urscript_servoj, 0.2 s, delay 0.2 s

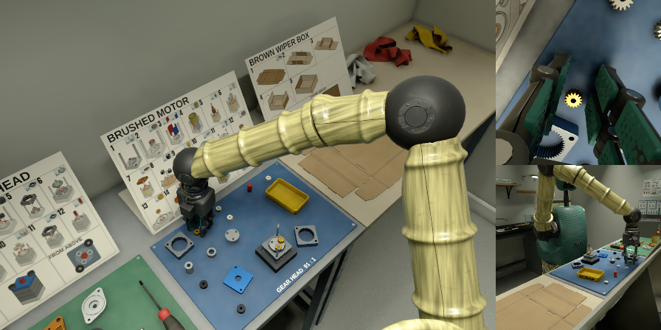R joints 141 9 39 104 -37 -53 104, 684 28 25, 1 1 -100, -79 -61 -1, 27. Torso joints 448. Camera 113 147 890, 61 -28 -74, -40 -92 1
servoj([2.4679, 0.1536, 0.6744, 1.8187, -0.6425, -0.9304, 1.8207])
rq_move(194)
set_torso([0.448])

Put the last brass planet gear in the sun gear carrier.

servoj([2.4724, 0.1495, 0.6717, 1.8236, -0.6469, -0.9231, 1.8262])
rq_move(233)
